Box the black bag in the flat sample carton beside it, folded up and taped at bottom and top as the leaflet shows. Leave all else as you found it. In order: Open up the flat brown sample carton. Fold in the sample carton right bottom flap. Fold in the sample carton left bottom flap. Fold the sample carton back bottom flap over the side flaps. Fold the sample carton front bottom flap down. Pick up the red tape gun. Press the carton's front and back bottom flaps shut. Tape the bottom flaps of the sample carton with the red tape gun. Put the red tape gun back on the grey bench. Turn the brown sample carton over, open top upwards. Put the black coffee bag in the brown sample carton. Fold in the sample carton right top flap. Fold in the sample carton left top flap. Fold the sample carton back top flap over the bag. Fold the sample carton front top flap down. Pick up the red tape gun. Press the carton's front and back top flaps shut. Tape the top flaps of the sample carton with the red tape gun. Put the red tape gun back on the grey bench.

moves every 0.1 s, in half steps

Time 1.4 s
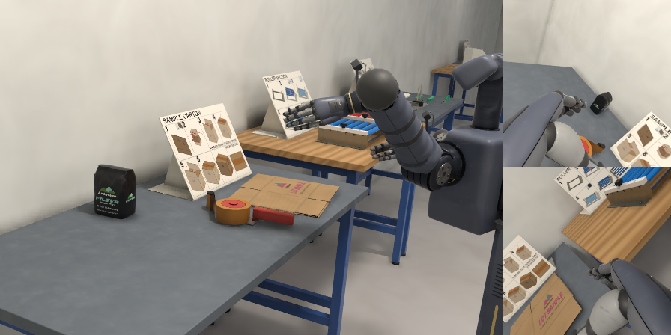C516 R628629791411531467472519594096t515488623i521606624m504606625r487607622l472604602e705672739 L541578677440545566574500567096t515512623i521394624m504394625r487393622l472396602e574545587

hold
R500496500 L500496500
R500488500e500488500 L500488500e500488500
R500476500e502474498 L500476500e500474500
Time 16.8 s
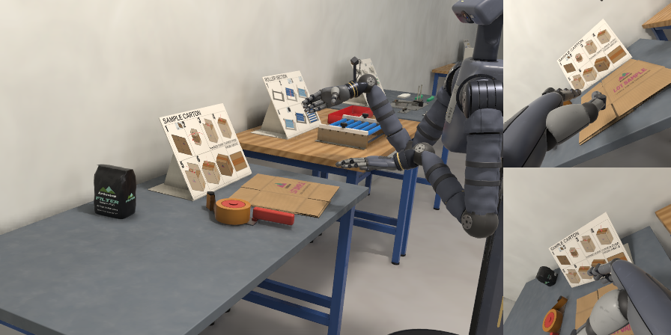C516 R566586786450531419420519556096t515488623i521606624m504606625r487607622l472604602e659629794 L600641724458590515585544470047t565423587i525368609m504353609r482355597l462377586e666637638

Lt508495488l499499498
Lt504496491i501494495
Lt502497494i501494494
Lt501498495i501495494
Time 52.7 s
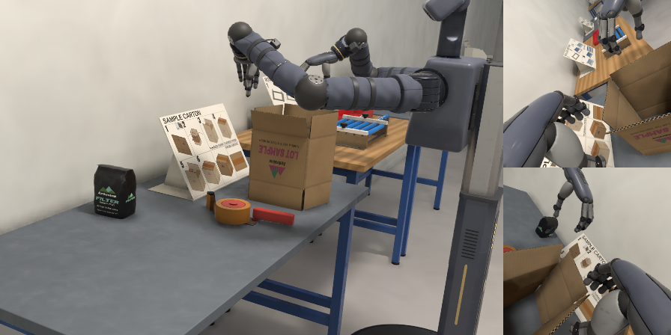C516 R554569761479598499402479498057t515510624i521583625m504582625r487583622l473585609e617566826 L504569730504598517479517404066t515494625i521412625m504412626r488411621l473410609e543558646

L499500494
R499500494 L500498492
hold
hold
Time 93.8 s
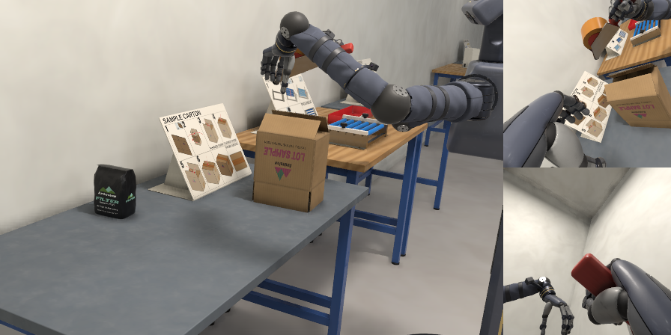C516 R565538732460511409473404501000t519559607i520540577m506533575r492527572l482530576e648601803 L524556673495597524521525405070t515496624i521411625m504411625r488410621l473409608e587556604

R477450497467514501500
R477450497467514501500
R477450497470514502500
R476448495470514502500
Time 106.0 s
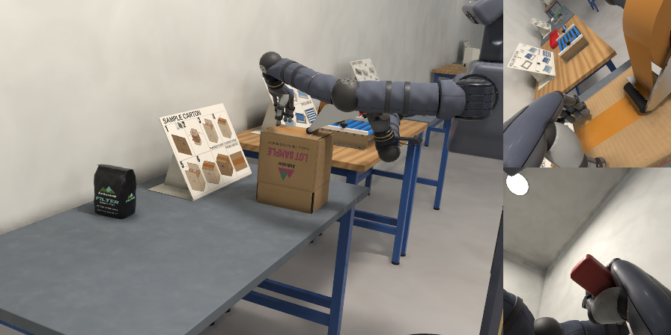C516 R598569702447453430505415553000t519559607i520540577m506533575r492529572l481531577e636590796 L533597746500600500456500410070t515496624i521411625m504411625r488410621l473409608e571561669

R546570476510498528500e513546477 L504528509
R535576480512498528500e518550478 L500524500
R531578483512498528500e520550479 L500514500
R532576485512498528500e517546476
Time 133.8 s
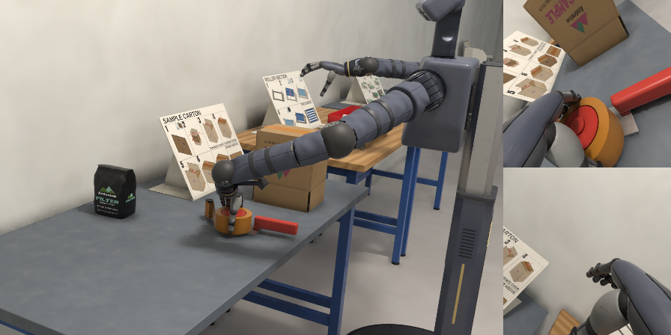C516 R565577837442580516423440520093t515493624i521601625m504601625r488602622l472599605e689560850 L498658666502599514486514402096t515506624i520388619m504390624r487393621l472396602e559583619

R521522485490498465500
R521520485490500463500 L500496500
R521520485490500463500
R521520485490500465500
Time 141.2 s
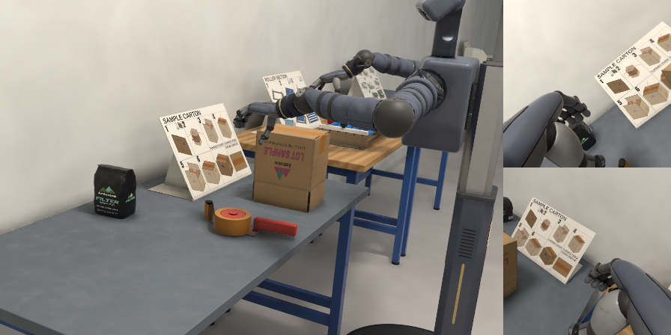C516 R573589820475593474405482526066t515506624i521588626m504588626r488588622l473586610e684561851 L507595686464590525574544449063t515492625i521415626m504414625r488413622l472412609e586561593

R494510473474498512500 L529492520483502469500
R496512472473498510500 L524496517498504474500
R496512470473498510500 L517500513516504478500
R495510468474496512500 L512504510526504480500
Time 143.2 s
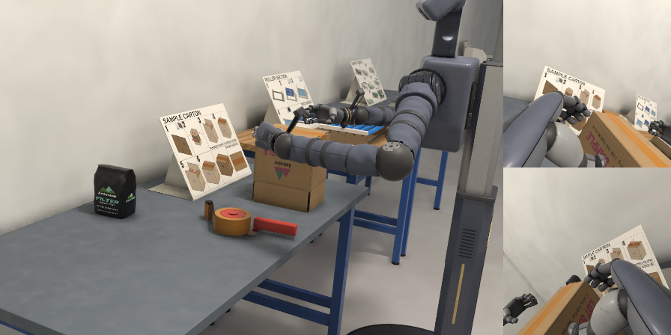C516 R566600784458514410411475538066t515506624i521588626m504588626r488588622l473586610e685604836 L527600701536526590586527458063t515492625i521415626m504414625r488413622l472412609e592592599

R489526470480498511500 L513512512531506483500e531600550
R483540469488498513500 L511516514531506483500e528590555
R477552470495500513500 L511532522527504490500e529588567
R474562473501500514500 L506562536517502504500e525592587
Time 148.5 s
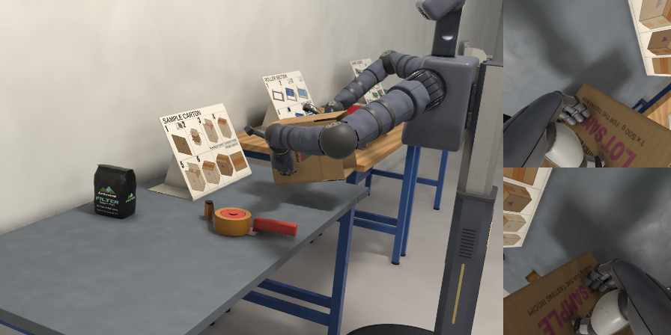C516 R557623776458501409489599506052t516517624i521582625m504586625r488588622l473587610e640552848 L538623734541500591511401495063t514493624i521415626m504415625r488413622l472412609e560583619

R504514499485500467500t500493500i500503500m500501500e489516496 L509512514487502468500
R502514500483500467500t500493500i500504500e482516494 L509514512487500468500
R500512498483498469500e485520495 L507512513487500466500
R502514498485498468500e482522494 L504512511487500466500
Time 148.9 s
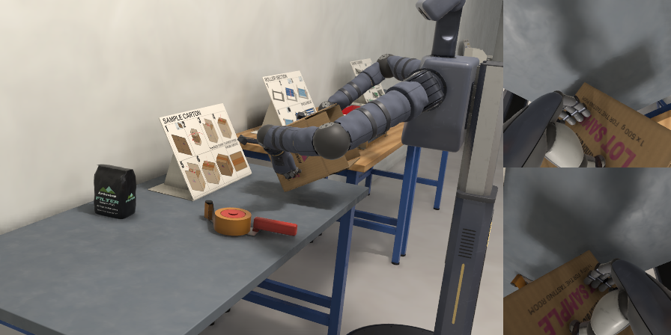C516 R558626778458500409513599494061t515510624i521585625m504587625r488588622l473587610e638555847 L539626735542500591487401507063t515493624i521414626m504414625r488413622l472412609e557585624

R501514496485500468500t500497500e484526493 L504514511487500468500t500499500m501500500e490510521
R501512496483500469500e484528493 L504512509487500468500e484506532
R501514496483500467500i500502500e484534491 L504512509487500466500
R499514494485500467500e481534490 L504514507487500466500m500500501
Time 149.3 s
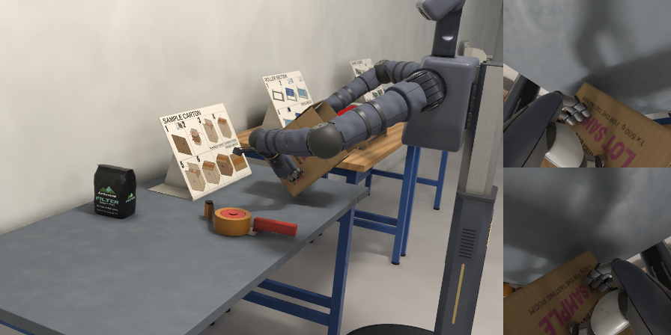C516 R558630778458501409537591483063t515509624i521586625m504588625r488588622l473587610e635561846 L539630736542501591463409517063t515492624i521414626m504414625r488413622l472412609e554587631

R499516494483498469500e481536488 L504516507487500468500
R498518492483498469500e481540486 L504516507487500468500
R498518492483500469500e480540484 L503516505487500466500
R500516492483500467500e482542483 L504516507487500466500
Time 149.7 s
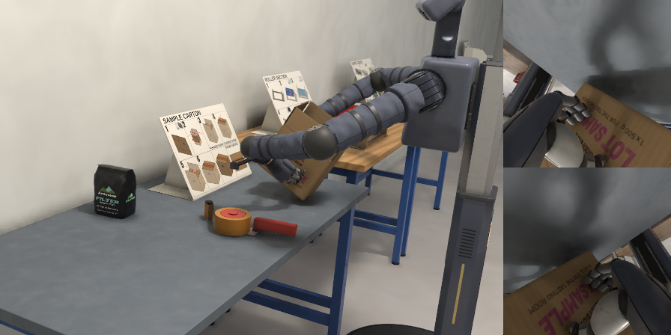C516 R558634778458500409558577474064t516508624i521586625m504588625r488588622l473587610e631569843 L539634736542501591442423527063t515492624i521415626m504414625r488413622l472412609e552589637

R498516492485500467500e482542481 L502516508487500468500
R498518492485500468500e483544479 L501518506487500468500
R498522492483500469500e482548475 L503522505487500468500
R498528492483500469500e481552471 L504526507487500466500m500501501
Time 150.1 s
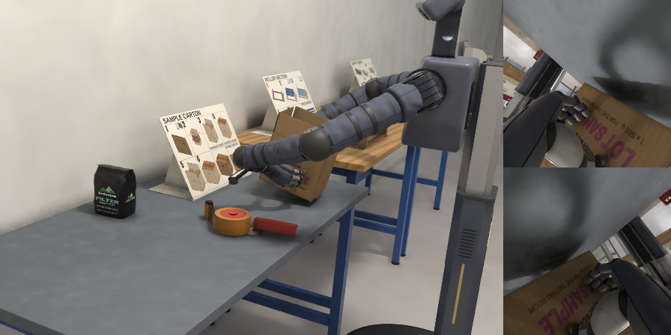C516 R558639778458501409574558466064t516508624i521586625m504588625r488588622l473587610e627578839 L539639736542501591426442535063t515492624i521415626m504414625r488413622l472412609e550592645

R498530492483500469500e481554467 L504530507487498466500m500501500
R498528492483500471500e482552465 L504528507487498470500
R498526492490502482500e488540474 L503526505492500481500m500502500
R500522492496502493500e497528484 L503522505
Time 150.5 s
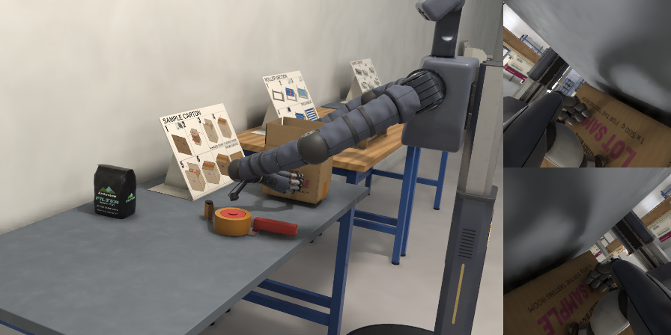C516 R558645778458500409583541462064t516508624i521586625m504587625r488588622l473587610e624588833 L539645736542501591417459539063t515492624i521415626m504414625r488413622l472412609e550597654

R500518492e499524488 L504520507
R498516492498500500500 L503516505i500499500
L503508505
hold
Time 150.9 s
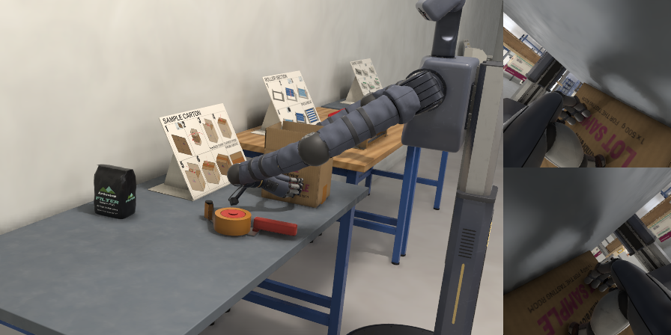C516 R558648778458500409583541462064t516508624i521586625m504587625r488588622l473587610e624592831 L539648736542501591417459539063t515492624i521415626m504414625r488413622l472412609e551599656

R499498494
L504498507
R500498498t499499500i500501500m500500501 L501498504
R508494517t499495501i500505501m500505501r500504500l500506498e516508507 L492494483i500499499
R518488535500500502500t499486501i500512501m500512501r500510500l499512495e532510516 L481488461502498502500m500501501
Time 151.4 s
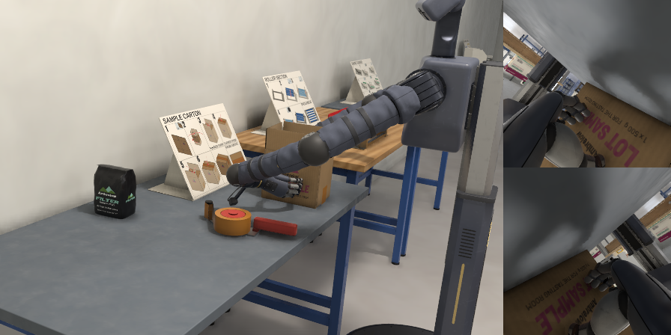C516 R560648781458500409583541462070t515505625i521590626m504590626r488590622l473590609e625592831 L538648733542500591417459539062t515492624i521414625m504415625r488413622l472412609e551598656

R518474535504500511500t500482499i500514500m500517500r500514500l499516493e543498528 L482468463507498515500i500501500m500499500
R511458522509500523500t500486498i500513498m500514499r500511500e547484537 L491450477512500526500
R507450515513500530500i500508498m500508499r500508500l499509496e549478538 L495442485515500532500
R507446513515500532500r500505500e549472536 L495442485515500533500
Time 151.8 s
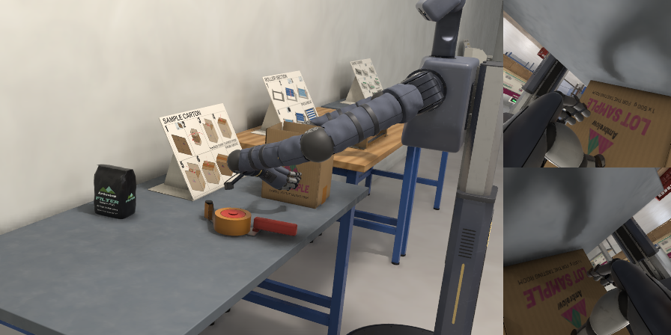C516 R562638786458500409574558466096t515488623i521604625m504606625r488604622l472603603e635590838 L536637728542500591427440533062t515492624i521415625m504414625r488413622l472412609e551592643

R507444513515500530500 L493442485515500533500
R507446513513500530500 L493444487515500532500i500499500
R505450513513498530500 L495448487513502532500
R505452513517498529500 L495450487511504532500
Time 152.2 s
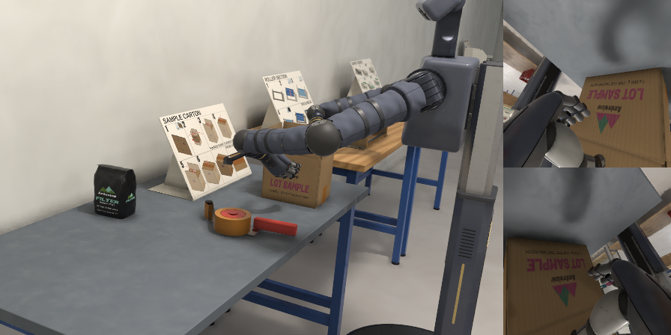C516 R563627788459501409559577474096t515488623i521606624m504606625r488607622l472603603e644583845 L534625725542501591445421526063t515492624i521414625m504414625r488413622l472412609e552585632

R504458511518496527500 L495460487505506534500
R506466511520494524500 L495470487501508534500
R506472511523492522500 L496474489499510535500
R506476511525490519500 L496476489499510535500
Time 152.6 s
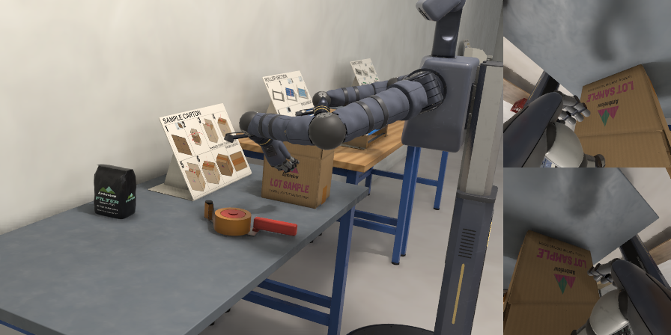C516 R565620791463509408544589491096t515488623i521606624m504606625r488607622l472603603e650577848 L533619723547512588471409528063t515492624i521414625m504414625r488413622l472412609e554579626

R506476511525490519500 L496474489499510533500
R506476509525492521500 L497474488499510533500
R506476509525492521500 L497474488499510535500
R506474509525490519500 L497474488499510535500
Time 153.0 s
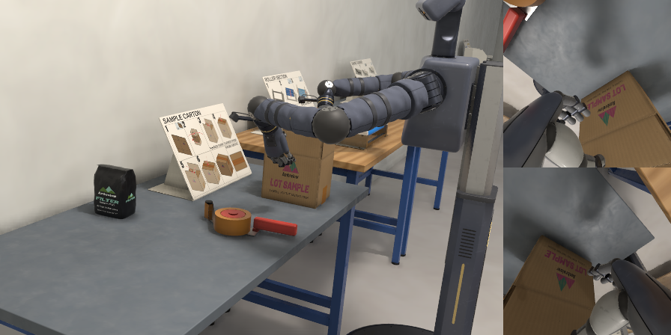C516 R566615793467521408529595511096t515488623i521606624m504606625r488607622l472603603e653572850 L533613720548525584498404529063t515492624i521414625m504414625r488413622l472412609e555574621

R506476509525490519500 L497474488499510535500
R506476507523490522500e516474507 L497474488499510533500
R506476509523492522500 L497474488499510533500e510478481
R508476509525492521500 L497474488499510535500e512474479
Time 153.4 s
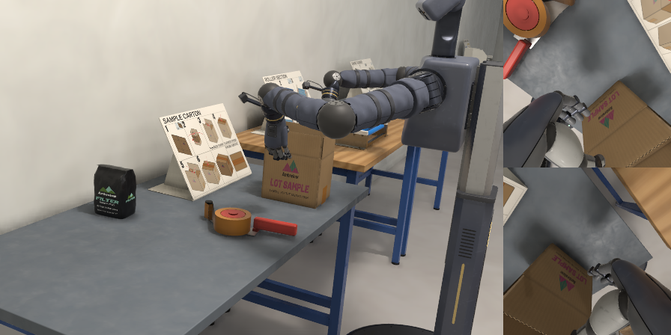C516 R568610795469533411513594531096t515488623i521606624m504606625r488607622l472603603e657566852 L532608717547538580525408529063t515492624i521414625m504414625r488413622l472412609e557569617

R508476509525490519500 L500474490499510535500
R508476509525490519500 L500474490499510535500
R506476509525492521500 L497474488499508535500
R508476507525492521500 L497476488499508533500
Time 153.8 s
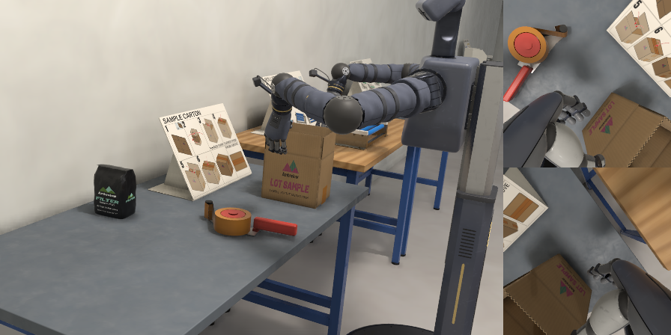C516 R569605797469545417495587549096t515488623i521606624m504606625r488607622l472603603e661563852 L531603714540550577551418527063t515492624i521414625m504414625r488413622l472412609e561565612

R508476507525490521500 L499476488499510533500
R508476509525490519500 L500476490499512533500
R506478509525490519500 L498480490498518529500
R506478509525490519500 L494486493497524525500
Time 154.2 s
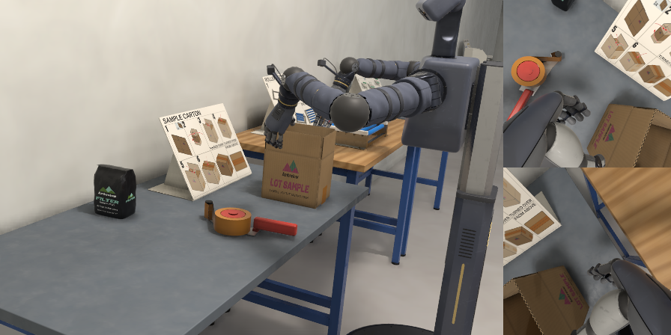C516 R571600799467556424478574564096t515488623i521606624m504606625r488607622l472603603e665560853 L531599712536560572572433520063t515492624i521414625m504414625r488413622l472412609e564563609

R504478511524484515500 L492490493495526526500
R505480513523480509500 L495490495495526524500
R505480515522478507500 L495488495497526523500
R503480516523476509500 L494488493497526523500
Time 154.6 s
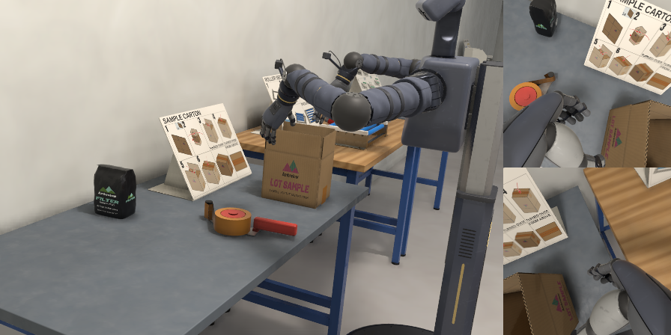C516 R572596803473567430462559571096t515488623i521606624m504606625r488607622l472603603e667559853 L529597710537569562586449506063t515492624i521414625m504414625r488413622l472412609e565562608

R503480514523476509500 L494488493497526523500
R505482513522478507500 L495488495495528524500
R505482513522478507500 L497488495495528524500
R503480516523476509500 L497488495497526525500
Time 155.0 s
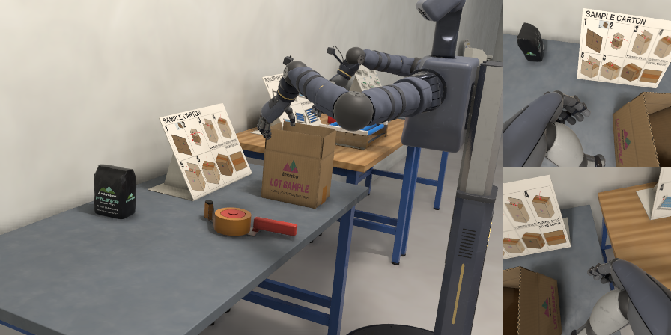C516 R573592806481577439446544572096t515488623i521606624m504606625r488607622l472603603e669557853 L528594709536578552593465488063t515492624i521414625m504414625r488413622l472412609e566562607

R503480516523476509500 L494488493497526525500
R505480513522476507500 L496490493497526523500
R505482513522476507500 L496490493497526523500
R505482513523478509500 L496490493495526524500
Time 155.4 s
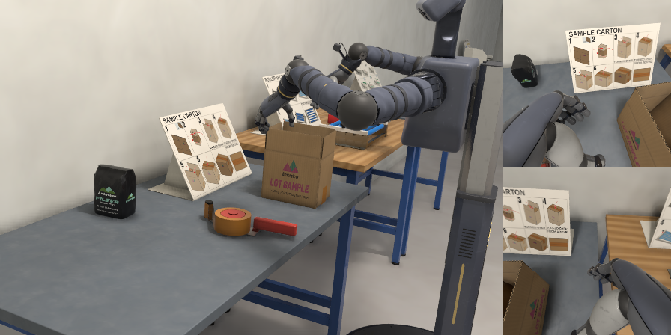C516 R575589810486585450431527567096t515488623i521606624m504606625r488607622l472603603e670556853 L527592707530585543594482469063t515492624i521414625m504414625r488413622l472412609e567561605

R505480513523478509500 L497488495495526524500
R505480513522476507500 L497488495497526523500
R505482513522476507500e514488499 L497488495497526523500
R505482513523478509500 L496490493497526523500
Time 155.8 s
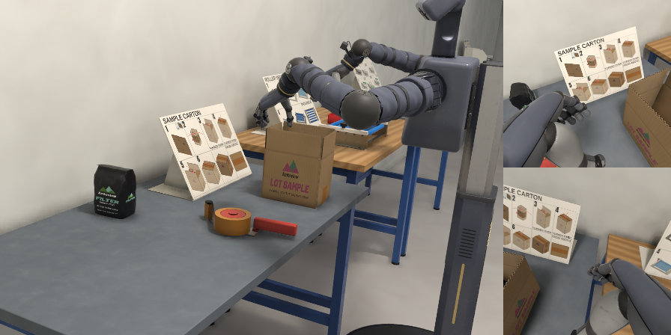C516 R576584813488592463418511556096t515488623i521606624m504606625r488607622l472603603e673554853 L526590705522591535587498451063t515492624i521414625m504414625r488413622l472412609e569560604

R507482513523478509500 L496490493497526523500
R507482513522476507500 L498490492495526524500
R505482513522476507500 L499488494495528524500
R505482513523478509500 L497490495497528523500
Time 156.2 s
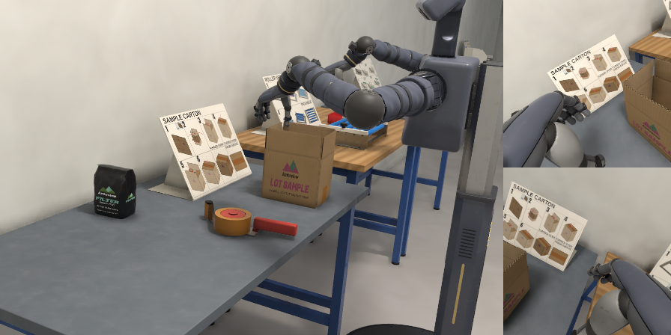C516 R577581817487597478409497541096t515488623i521606624m504606625r488607622l472603603e676553852 L525588703511595528574511434063t515492624i521414625m504414625r488413622l472412609e571559602

R507482513523478509500 L496490493497526523500
R507482513522476507500 L498490492497526523500
R507482513522476507500 L498490492497526525500
R507482515522478507500 L496490493497526525500
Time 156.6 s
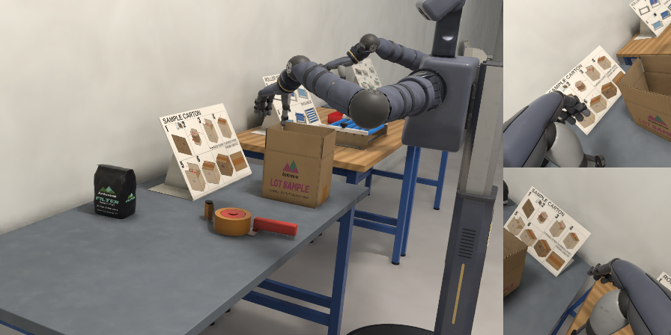C516 R578577820484598493404486523096t515488623i521606624m504606625r488607622l472603603e680553852 L523586701498597525556522420063t515492624i521414625m504414625r488413622l472412609e573559600

R507482513523476509500 L496490493495526524500
R507484513520478508500 L496492493496524521500
R504492507511488506500 L499494494499516513500
hold
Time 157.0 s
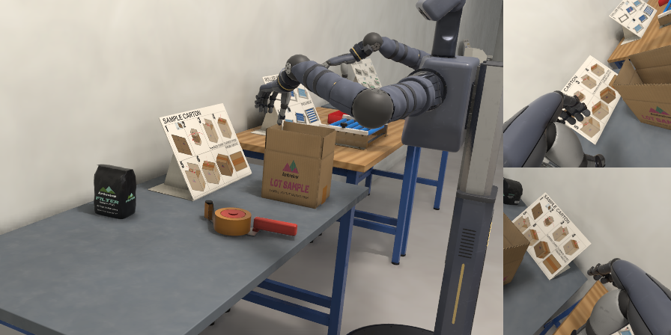C516 R579574823479598502403479509096t515488623i521606624m504606625r488607622l472603603e684553851 L523584700489597524541526412063t515492624i521414625m504414625r488413622l472412609e575558599

R500500500500500500500 L500500500
hold
hold
hold
B500500502
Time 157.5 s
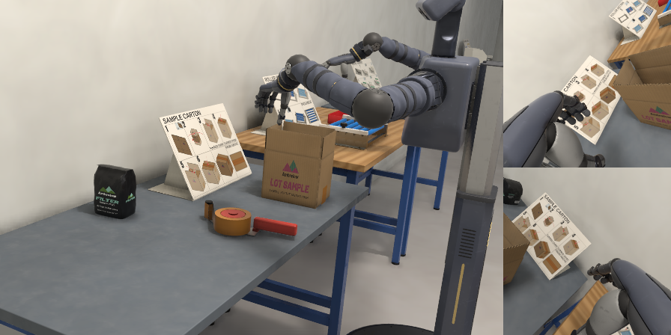C516 R579574823479598502403479509096t515488623i521606624m504606625r488607622l472603603e685553851 L523584700489597524541526413063t515492624i521414625m504414625r488413622l472412609e575558599

B500500508
B500500516
B500500525
L499500496 B500500534
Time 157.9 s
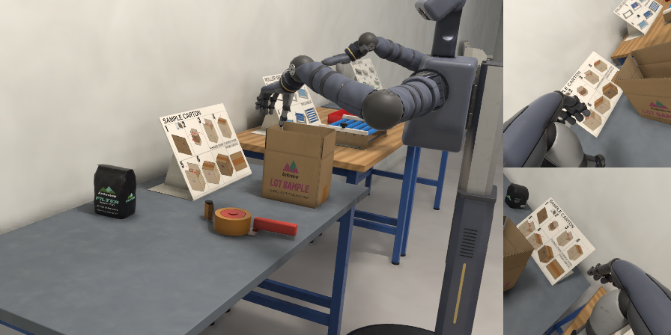C516 R573574818479598501402479503096t515488623i521606624m504606625r488607622l472603603e678553852 L524584692488597523546526415063t515492624i521414625m504414625r488413622l472412609e580558596

R498500498 B500500542
B500500549
R500500498 B500500555
R500500498500498500500 B500500561
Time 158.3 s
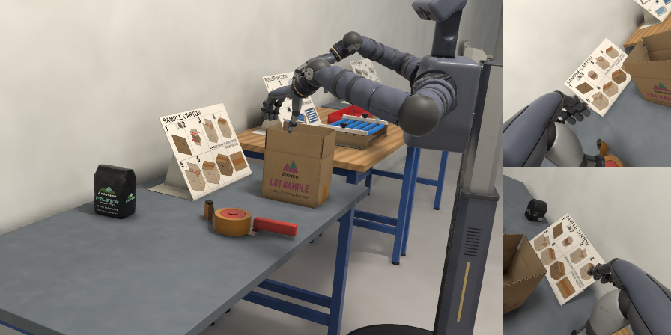C516 R557574803479598497403479487096t515488623i521606624m504606625r488607622l472603603e657553853 L528584671485597521559526423063t515492624i521414625m504414625r488413622l472412609e598558585

L502500498 B500500566
B500500571
R502498498 B500500575
B500500578
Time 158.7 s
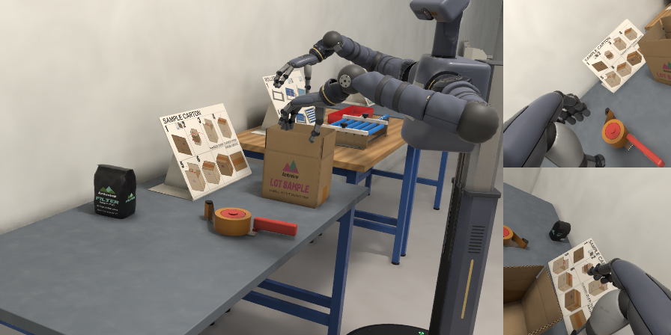C516 R539574777481598493408479466096t515488623i521606624m504606625r488607622l472603603e627553849 L541584642480597517574526438063t515492624i521414625m504414625r488413622l472412609e628558575

B500500579
R500500500 B500500580
B500500580
B500500580
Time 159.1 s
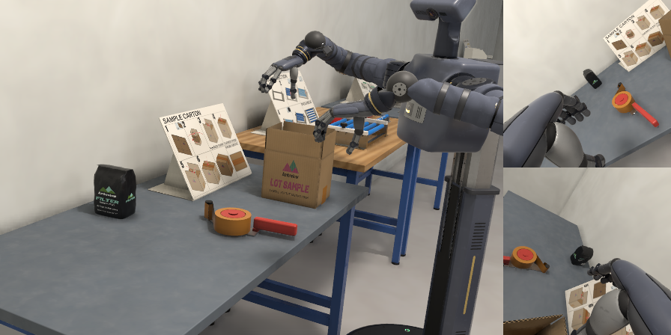C516 R527574746483598488420479444096t515488623i521606624m504606625r488607622l472603603e594553837 L562584615477597512587526459063t515492624i521414625m504414625r488413622l472412609e662558571

B500500578
B500500575
B500500571
B500500567
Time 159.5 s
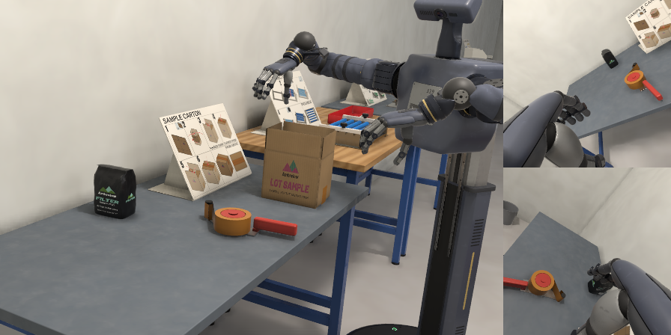C516 R523574714486598485435479427096t515488623i521606624m504606625r488607622l472603603e567553818 L586584595475597506594526479063t515492624i521414625m504414625r488413622l472412609e695558575

B500500561
R500500502 B500500555
B500500549
B500500542
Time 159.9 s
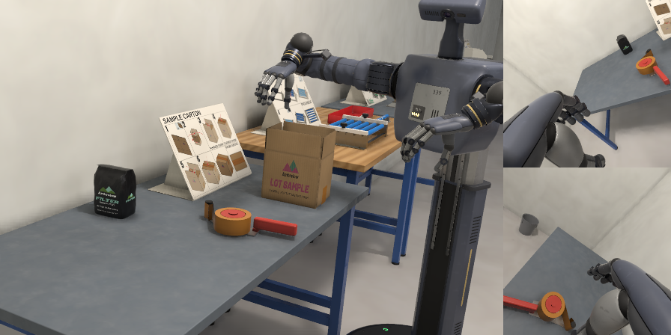C516 R524574692489598482447479418096t515488623i521606624m504606625r488607622l472603603e550553800 L607584584474597502596526495063t515492624i521414625m504414625r488413622l472412609e718558583

L498500502 B500500533
R498500502 B500500525
B500500517
R499500504500502500500 L496498501 B500500509
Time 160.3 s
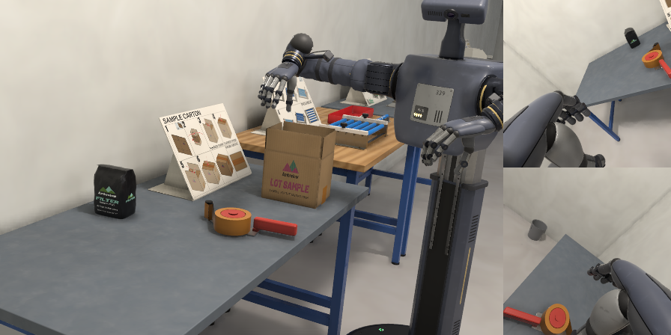C516 R526574682490598482453479414096t515488623i521606624m504606625r488607622l472603603e543553791 L615584581474597500597526502063t515492624i521414625m504414625r488413622l472412609e729558588

B503500502
B512500499
B524500499
L495504495 B535500500
